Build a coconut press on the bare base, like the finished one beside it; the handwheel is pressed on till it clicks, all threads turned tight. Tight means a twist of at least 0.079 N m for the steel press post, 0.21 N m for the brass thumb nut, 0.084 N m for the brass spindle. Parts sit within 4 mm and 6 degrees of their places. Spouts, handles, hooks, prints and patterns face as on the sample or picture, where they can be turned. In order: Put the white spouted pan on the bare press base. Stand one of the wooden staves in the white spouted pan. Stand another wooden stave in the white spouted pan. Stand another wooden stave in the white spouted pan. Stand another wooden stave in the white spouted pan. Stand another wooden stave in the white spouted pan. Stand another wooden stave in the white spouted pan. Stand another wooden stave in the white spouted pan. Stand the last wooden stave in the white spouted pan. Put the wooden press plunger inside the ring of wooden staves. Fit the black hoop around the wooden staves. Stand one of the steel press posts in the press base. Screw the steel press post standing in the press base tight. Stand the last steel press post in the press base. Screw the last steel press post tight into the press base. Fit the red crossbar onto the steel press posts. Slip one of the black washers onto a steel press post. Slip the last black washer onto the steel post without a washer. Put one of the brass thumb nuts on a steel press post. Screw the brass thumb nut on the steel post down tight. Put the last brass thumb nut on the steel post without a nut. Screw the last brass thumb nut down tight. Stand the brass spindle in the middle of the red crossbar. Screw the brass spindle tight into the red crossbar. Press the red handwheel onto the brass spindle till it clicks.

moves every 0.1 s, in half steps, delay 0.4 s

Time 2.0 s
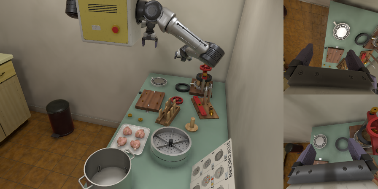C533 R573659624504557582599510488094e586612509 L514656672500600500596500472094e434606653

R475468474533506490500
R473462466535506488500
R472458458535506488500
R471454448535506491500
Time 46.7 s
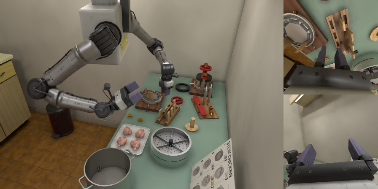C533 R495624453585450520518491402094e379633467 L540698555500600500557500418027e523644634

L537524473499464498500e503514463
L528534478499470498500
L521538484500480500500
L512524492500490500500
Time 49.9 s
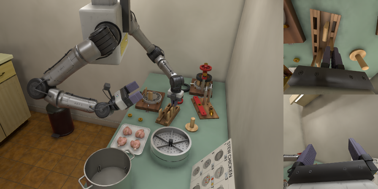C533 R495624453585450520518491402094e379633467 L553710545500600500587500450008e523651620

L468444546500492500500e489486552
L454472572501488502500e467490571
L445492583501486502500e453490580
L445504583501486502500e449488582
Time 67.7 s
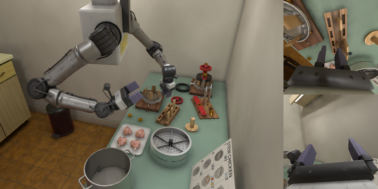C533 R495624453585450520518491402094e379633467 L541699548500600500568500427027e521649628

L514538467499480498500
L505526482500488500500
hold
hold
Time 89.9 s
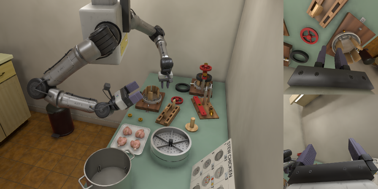C533 R495624453585450520518491402094e379633467 L540697575500600500400500501027e528625650

L534520460500536500500
L531528462500534500500
L525536468500528500500
L517540477500520500500
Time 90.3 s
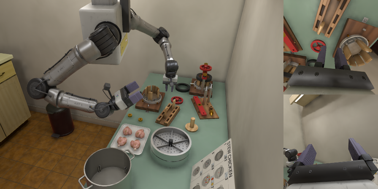C533 R495624453585450520518491402094e379633467 L548699566500600500404500528027e536625641

L508528488
hold
hold
L501498502500500500500
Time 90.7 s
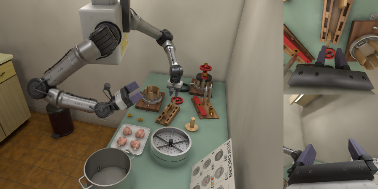C533 R495624453585450520518491402094e379633467 L554706559500600500413500550027e540627631

hold
hold
L498516501
L499530498
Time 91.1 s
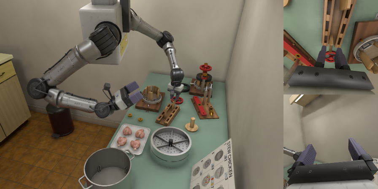C533 R495624453585450520518491402094e379633467 L555708558500600500415500552027e540628630

L499530498
L500522500
L500512500
hold
hold
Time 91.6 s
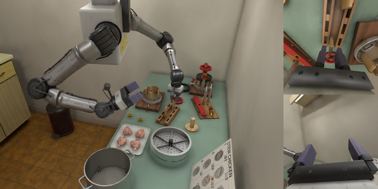C533 R495624453585451520518491402094e379633467 L555712558500600500414500552027e539630629

L500500500500500500473
hold
hold
hold
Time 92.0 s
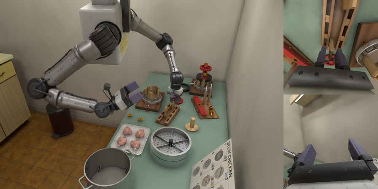C533 R495624453585450520518491402094e379633467 L555714558500600500414500552027e538631628

hold
hold
hold
hold
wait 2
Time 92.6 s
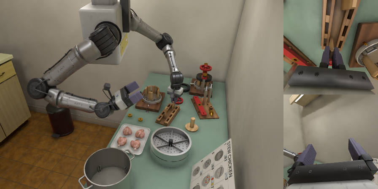C533 R495624453585450520518491402094e379633467 L554714557500600500414500552009e538631628

L500480500
L498456501
L494432505500504500500
L482418510500510500500e512456532
L463420522500518500500
L445432532501526502500
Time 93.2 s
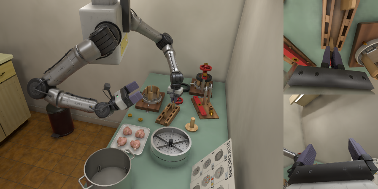C533 R495624453585451520518491402094e379633467 L554711557500600500414500552008e539629630

L432448538501532502500
L431460539500534500500
L429472540500534500500
L428480539501534502500
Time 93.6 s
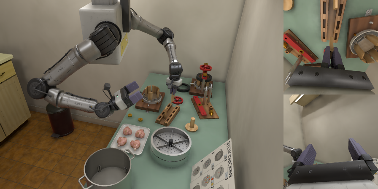C533 R495624453585450520518491402094e379632467 L549695561501600500420500560008e540620639

L431492539501532502500
L437510537500530500500
L460546521500518500500
L487574506
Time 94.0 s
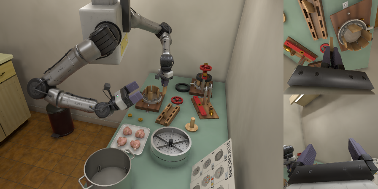C533 R495625453585451520518491402094e379632467 L533686570501600500438500579008e535616649

L499570498e497528484
L500548500
L501524502500500500500
L500508500
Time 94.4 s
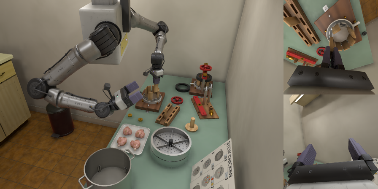C533 R495625453585451520518491402094e379633467 L522692576501600500453500588008e531620651

hold
hold
hold
L502502499
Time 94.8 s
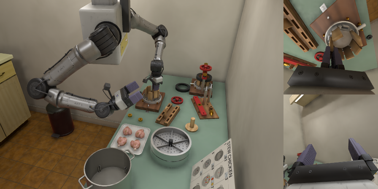C533 R495624453585450520518491402094e379633467 L522701576501600500453500588008e531622650

L502506499
L499510498
L500512500
L500512500
L500512500
L500512500
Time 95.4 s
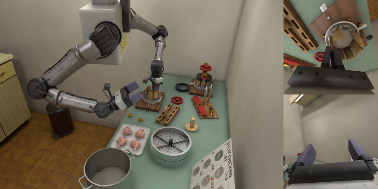C533 R495624453585450520518491402094e379633467 L522702575500600500453500588008e531623649

L500510500
L500510500
L500512500
L500512500
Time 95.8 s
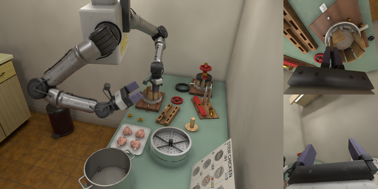C533 R495624453585450520518491402094e379633467 L522705575500600500453500588008e530624649

L500510500
L500508500
hold
hold
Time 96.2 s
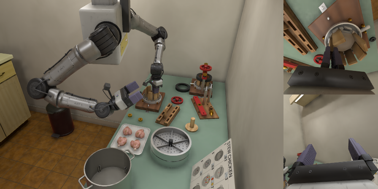C533 R495624453585450520518491402094e379633467 L522708575500600500453500588008e530625648

L500502500500500500510
L500502500500500500508
hold
hold
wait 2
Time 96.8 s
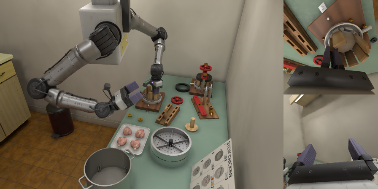C533 R495625453585450520518491402094e379633467 L522709575500600500453500588008e530626648

hold
hold
L500476500500500500511
L502454493500496500500
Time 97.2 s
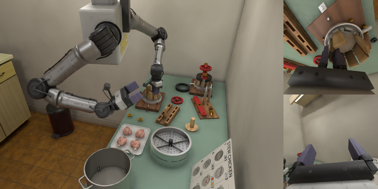C533 R495624453585450520518491402094e379633467 L522709575500600500453500588016e530626648

L513450470500484500500
L522458446500472500500
L524472434500466500500
L526486432500464500500
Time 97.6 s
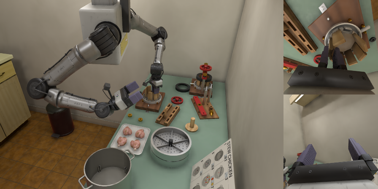C533 R495624453585450520518491402094e379633467 L522704575500600500452500588016e530624649

L526496432500462500500
L526500432500462500500
L526506432500464500500
L526512432500464500500
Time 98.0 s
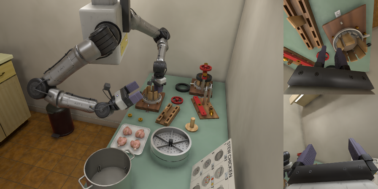C533 R495625453585450520518491402094e379633467 L528697562500600500432500574027e535627639

L524522434500464500500e507526438
L524530436499466498500
L522540449499472498500
L514546467500482500500
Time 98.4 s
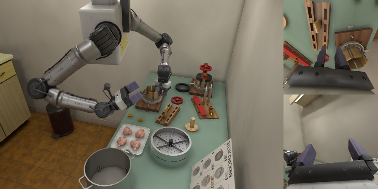C533 R495624453585450520518491402094e379633467 L533699547500600501414499551027e538633626

L505530485500492500500
L502510496
L501500502499500498500
hold
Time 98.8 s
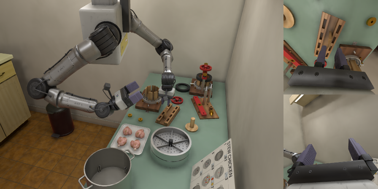C533 R495624453585450520518491402094e379633467 L538707536500600501405499532027e537639614

L500502500
L500516500
L500528500
L498530501
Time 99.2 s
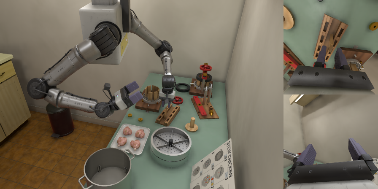C533 R495624453585450520518491402094e379633467 L538708535500600500405500532027e537640614

L498522501
L499512498
hold
hold
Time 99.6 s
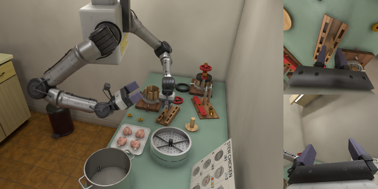C533 R495624453585450520518491402094e379633467 L538713535500600500405500532027e535642613

L501498502500500500473
hold
L500500500
hold
hold
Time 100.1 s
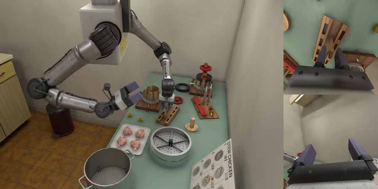C533 R495624453585450520518491402094e379633467 L538715535500600500405500532027e535642613

hold
hold
hold
L500476500
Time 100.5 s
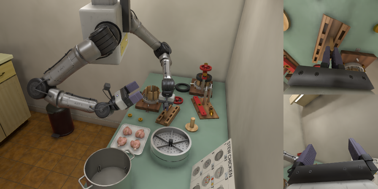C533 R495624453585450520518491402094e379633467 L538714535500600500405500532009e535642613

L500450500
L501422502
L498404504
L489402518500492500500
L476414534501482502500e511470540
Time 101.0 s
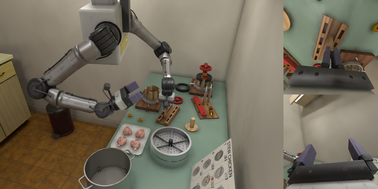C533 R495624453585450520518491402094e379633467 L538709535500600500405500532008e536641614

L462438554501472502500
L453458568500466500500
L447476573500462500500
L448484572501462502500
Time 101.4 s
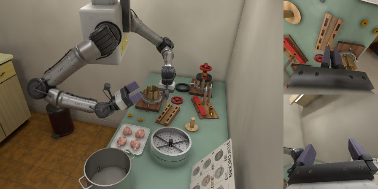C533 R495625453585450520518491402094e379633467 L535689539500600500403500526008e540634620

L451490572501464502500
L450496573500464500500
L450502573500462500500
L450506570500462500500
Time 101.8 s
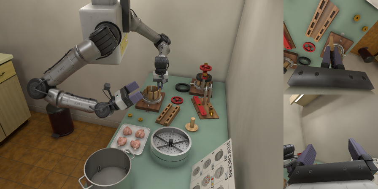C533 R495624453585451520518491402094e379633467 L525682554500600500400500498008e533633635

L450514570501464502500
L451528569501466502500
L467560547500476500500
L483584523500488500500
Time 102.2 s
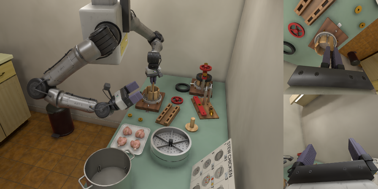C533 R495624453585451520518491402094e379633467 L514682570500600500405500470008e520633651

L495578507e485516498
L498554501e496512493
L503526500
L500508500
